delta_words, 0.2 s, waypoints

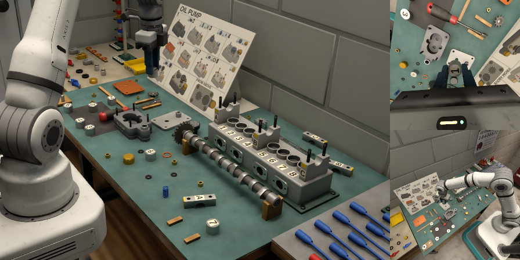R -119 529 1336, 0 100 0, 39 0 92, 29. Base. Camera 709, 1 48 88, 100 -1 0

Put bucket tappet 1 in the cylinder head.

R right 54 up 11 near 32 tipnear 1 cw 7 close 8 B500500500
